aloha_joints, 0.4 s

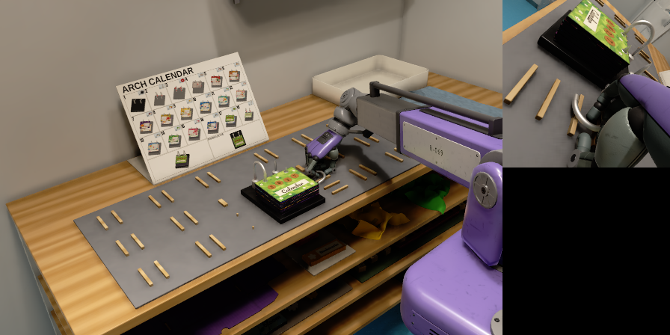R joints 25 78 210 38 -89 -109, 670 -164 3, 1 4 -100, 19 98 4, 4, tips 17 31 104, 18 64 105, 6 36 87, -9 31 78, -18 32 70. Torso joints 687. Base. Camera -208 730 785, 69 -51 -51, -62 -78 -6
[0.436, 1.353, 0.210, 0.667, -1.551, -1.895, 0.04, 0.017, 0.031, 0.104, 0.018, 0.064, 0.105, 0.006, 0.036, 0.087, -0.009, 0.031, 0.078, -0.018, 0.032, 0.070, 0.687, 0.000, 0.000, 0.000]

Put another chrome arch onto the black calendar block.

[0.435, 1.352, 0.210, 0.667, -1.549, -1.895, 0.00, 0.017, 0.036, 0.104, 0.019, 0.060, 0.104, 0.006, 0.036, 0.087, -0.009, 0.031, 0.078, -0.017, 0.032, 0.070, 0.687, 0.000, 0.000, 0.000]
